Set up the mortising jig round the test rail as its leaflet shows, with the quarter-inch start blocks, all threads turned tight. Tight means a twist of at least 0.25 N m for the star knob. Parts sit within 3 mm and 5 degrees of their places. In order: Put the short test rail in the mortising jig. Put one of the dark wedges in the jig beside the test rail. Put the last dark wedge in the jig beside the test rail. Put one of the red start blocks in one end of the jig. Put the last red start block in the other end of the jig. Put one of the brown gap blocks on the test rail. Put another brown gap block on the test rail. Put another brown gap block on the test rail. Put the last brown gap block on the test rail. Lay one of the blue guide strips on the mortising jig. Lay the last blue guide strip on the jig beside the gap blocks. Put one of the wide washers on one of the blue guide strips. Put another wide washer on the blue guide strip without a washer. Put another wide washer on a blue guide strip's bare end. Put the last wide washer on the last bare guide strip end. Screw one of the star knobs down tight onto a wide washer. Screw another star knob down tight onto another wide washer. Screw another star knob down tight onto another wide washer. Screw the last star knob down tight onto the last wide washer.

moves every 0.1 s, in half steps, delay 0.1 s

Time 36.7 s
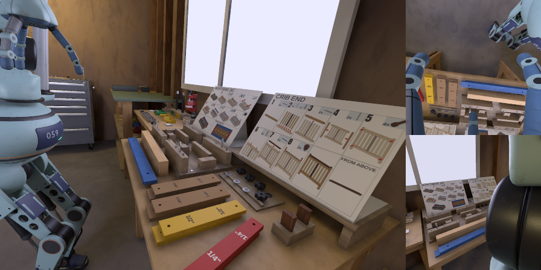C517 R403501367500600500490500599142t500418647i571541647m429541647e349398422

hold
B501499501
B504496503
B508491507
B512486510
B515482513
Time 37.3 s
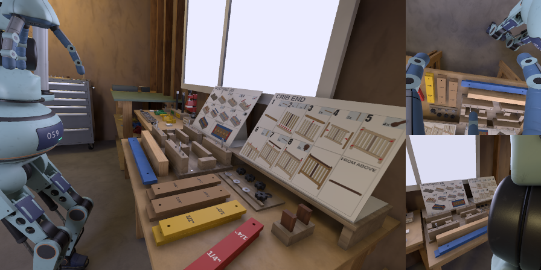C517 R405501367501600499489501599142t500418647i571541647m429541647e351398421

B519479516
B522476519
B525472522
B528469524
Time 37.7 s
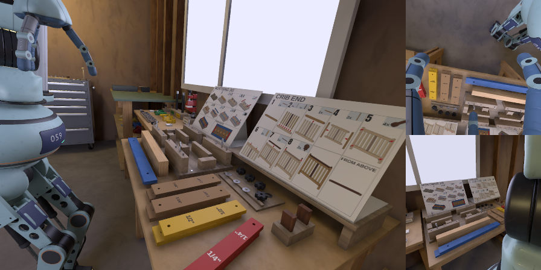C517 R417501361501600500484501599142t500418647i571541647m429541647e360398413

B530468524
B531466526
B532465527
B533464528
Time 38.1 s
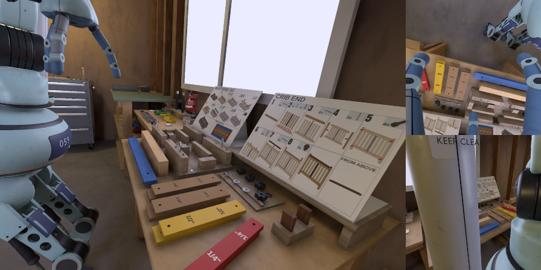C517 R436501355500600500477500597142t500418647i571541647m429541647e376398402

B533464528
B533464528
B531465527
B530467525
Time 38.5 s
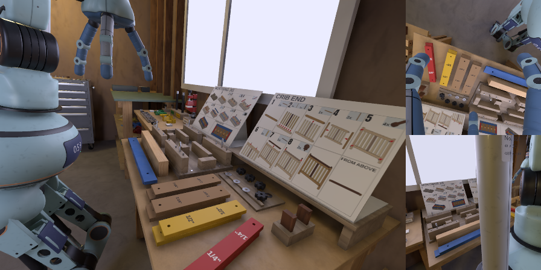C517 R459501349500600500468500595142t500418647i571541647m429541647e394398391

B529469524
B527471523
B524473521
B521476519
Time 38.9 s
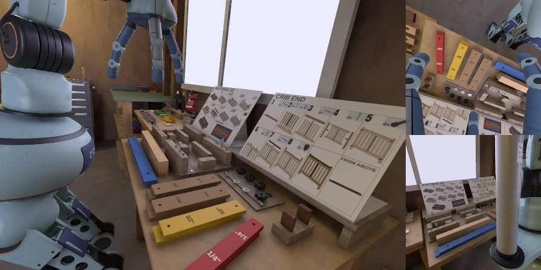C517 R479501346500600500461500592142t500418647i571541647m429541647e411398383

B518479516
B515483513
B512487509
B507492506
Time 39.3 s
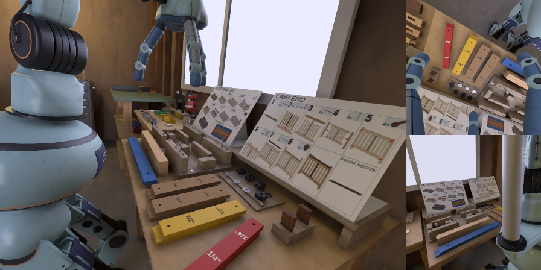C517 R492501344500600500457500590142t500418647i571541647m429541647e423398378

B503496503
hold
hold
hold
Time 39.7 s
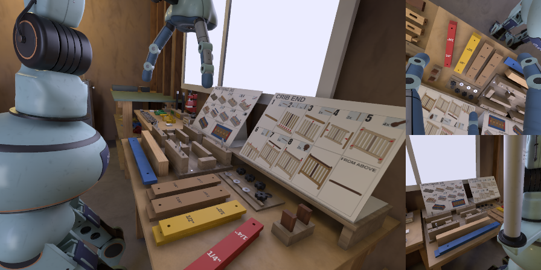C517 R495501344500600500456500590142t500418647i571541647m429541647e425398377

hold
hold
hold
hold
R500506500
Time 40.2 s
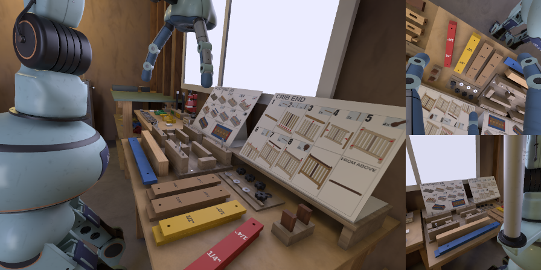C517 R495501344501600500456500590142t500418647i571541647m429541647e425398377

R498518500e500518502
R498532498e498538504
R496544498e498550504
R498548500500500500500e502548502
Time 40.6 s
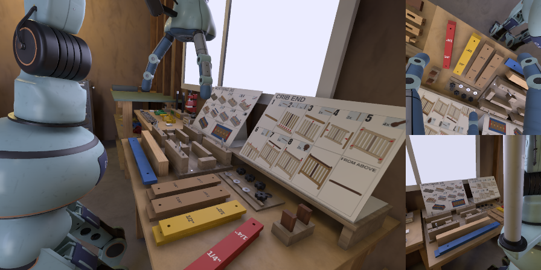C517 R494507344500600500456500590142t500418647i571541647m429541647e426401377

R502548502e504544500
R504540500e500540502
R502534500e498538502
R500534500e498538502
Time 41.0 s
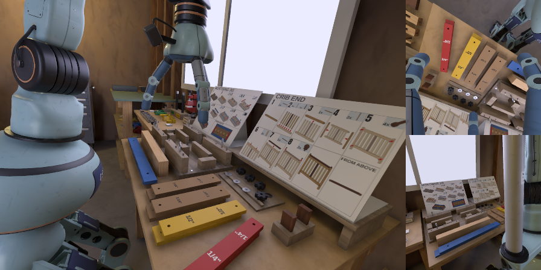C517 R495517344500600500456500590142t500418647i571541647m429541647e426412378

R500538500e500538502
R502540500e502538502
R500540500e500538502
R500538500e500538504
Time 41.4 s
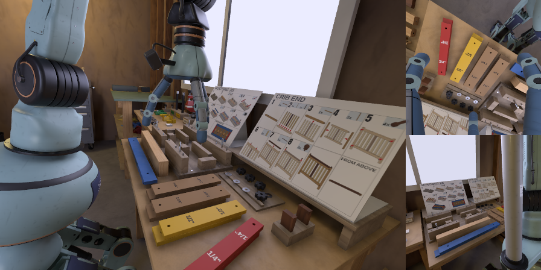C517 R495525344500600500456500590142t500418647i571541647m429541647e426420378

R500536502e498540504
R500526500e496538506
R500512500e496522504
hold
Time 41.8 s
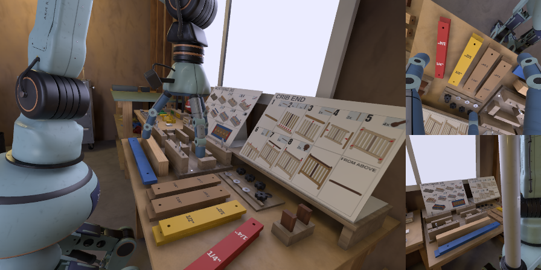C517 R494532344500600500456500590142t500418647i571541647m429541647e426429379

hold
hold
hold
R491508522500510498500t500503500i497498500m503498500
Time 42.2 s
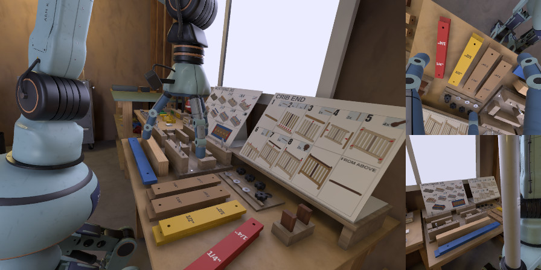C517 R495532344500600500456500590142t500418647i571541647m429541647e426430379

R481514547500520498500t500512500i490494500m510494500
R472516567500526500500i490494500m510494500
R468520581500532500500t500510499i491495499m509495499
R465524587500536500500t500506500i491495500m509495500
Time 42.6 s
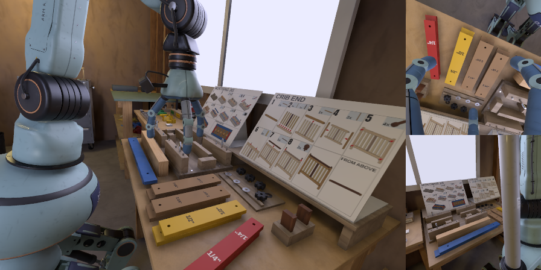C517 R490535356501600499471501596124t500429647i561535647m439535647e420429381

R465522585502536500500t500505500i490495500m510495500
R470520575502530500500t500505500i490494500m510494500
R483512544502518502500t500507500i490494500m510494500
R494504514t500508500i490494500m510494500
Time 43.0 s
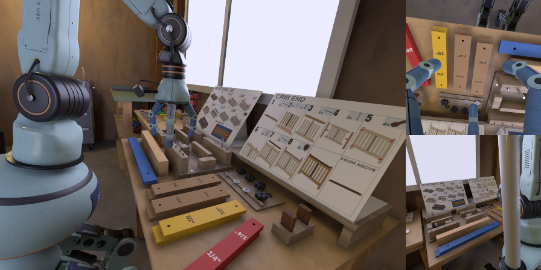C517 R484539373501600499494501600102t500437647i549529647m451529647e412428381

Rt500508500i490494500m510494500
Rt500508500i491495500m509495500
Rt500509500i496498500m504498500
Rt500509500i496498500m504498500
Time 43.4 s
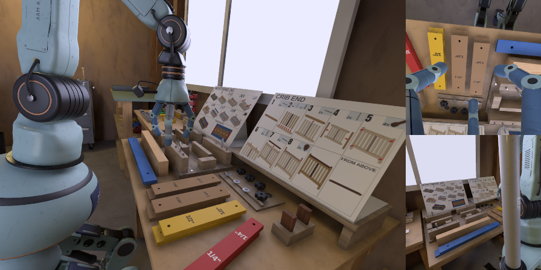C517 R483539373500600500496501600078t500447647i538522647m462522647e412428381

Rt500510500
Rt500506499i488493497m512493497
Rt500501500i499499500m501499500
R500502506500502500500t500506499i495497499m505497499
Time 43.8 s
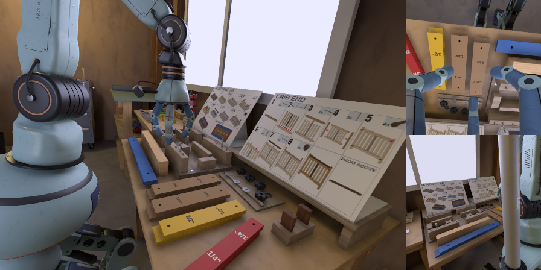C517 R483540373500600500496500600060t500457646i531518646m469518646e412428381

R499510528500510500500t500502500i505503501m495503501
R494518552500518500500
R490524574500526500500
R487528588502532498500
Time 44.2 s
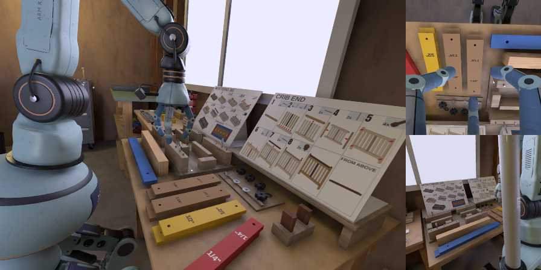C517 R483542382500600499506501600064t500460646i534520646m466520646e413428380

R481528589502534498500
R475526591502536500500
R467524589502536500500
R463522587502536500500
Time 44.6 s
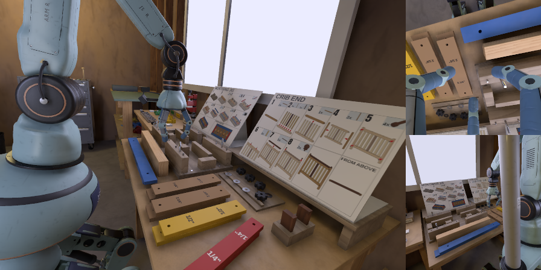C517 R478548401501600499532501595065t500459646i535521646m465520646e417428379

R459520585502536500500
R458518583502536500500
R460518581504536500500
R458518583504536500500
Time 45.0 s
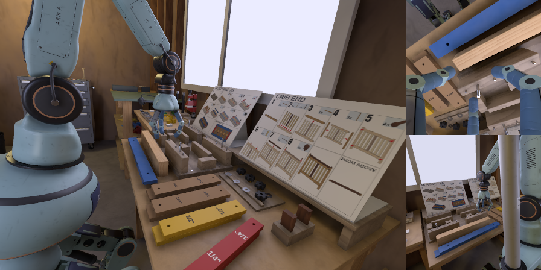C517 R469553420501600499556500583065t500459646i535521646m465520646e421429380

R457518585502536500500
R458518583502534502500
R458520583502536502500
R458520583502536500500
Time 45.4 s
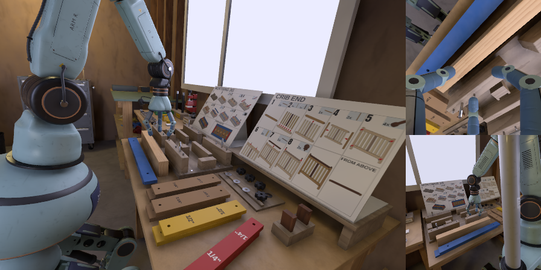C517 R460557438501600499576500565065t500459646i535521646m465520646e427431387

R460528581502534500500
R466536567502530502500
R479544543502520502500
R491544520
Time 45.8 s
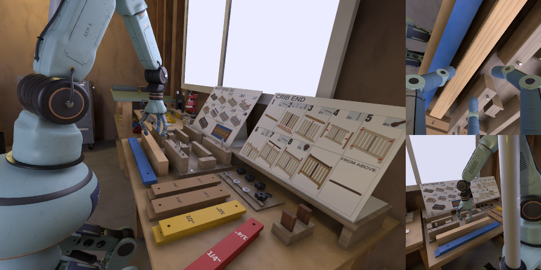C517 R452563454501600499589500545065t500459646i535521646m465520646e432435400

R498528506502502500500
hold
hold
R500502498
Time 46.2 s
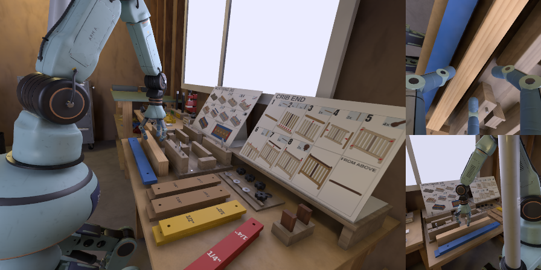C517 R452568456500600500590500543065t500459646i535521646m465520646e434438405

R498518498502500500500
R496534498
R498538500
R500532500
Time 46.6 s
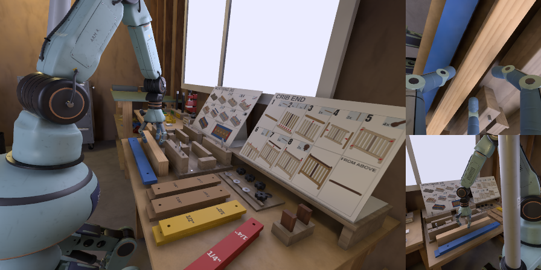C517 R451573456500600500590500543065t500459646i535521646m465520646e435439408

R500518500
hold
R500500500
Rt500505500i495497500m505497500
Rt500511500i490494500m510494500
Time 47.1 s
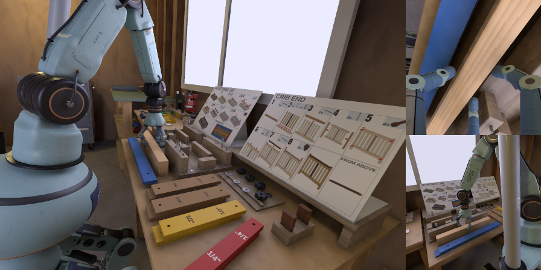C517 R451577456500600500590499543065t500460646i535520646m465520646e437441411

Rt500511500i490494500m510494500
Rt500499500i490494500m510494500
Rt500503499i498498499m502498499
Rt500509497i494495496m506495496
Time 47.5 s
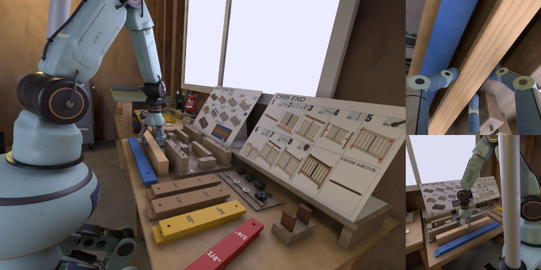C517 R451577456500600500590499543048t500465647i526516647m474516647e437441411

Rt500516495i490492494m510492494
hold
R500496500t500517495i491491496m509490496
R500474500i493490497m507490497
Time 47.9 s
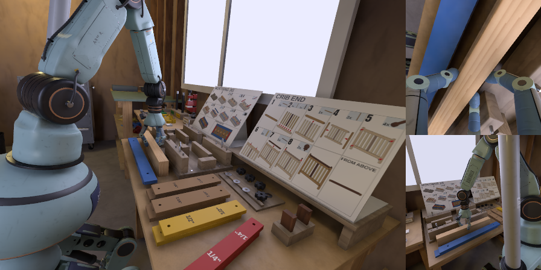C517 R451577456500600500590500543041t500466646i522515644m478515644e437441411

R500452500t500516495i494490497m506490497
R500438498
R500432500t500515495i495489496m505489496
R500432502
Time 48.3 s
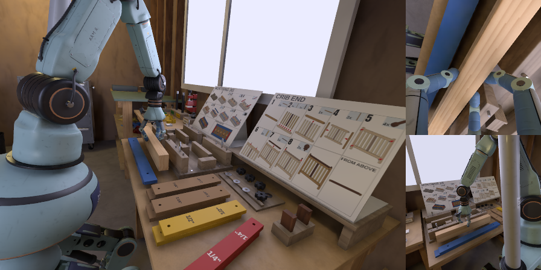C517 R451568455501600501590499543040t500466646i521515645m479515645e434437405

R500434500i496488497m504488497
R500434500
R500432500
R502436500
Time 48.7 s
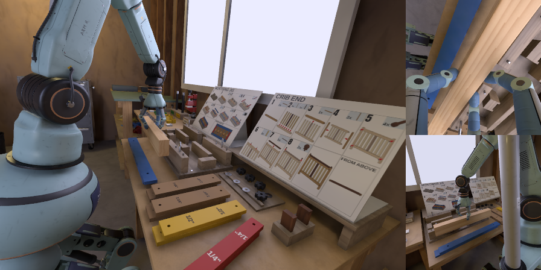C517 R451554455501600501590499543041t500465647i521514645m479514645e429433395

R506436502t500517495i497489497m503489497
R518442511
R533452519
R553472530i498489497m502489497
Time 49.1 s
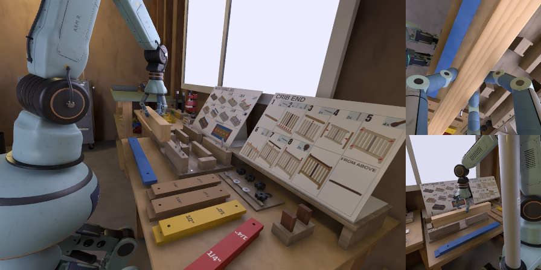C517 R453540456501600501590499543041t500465647i521513645m479513645e426431388

R573488540500498500500
R585500547
R589508549
R587520549500498500500
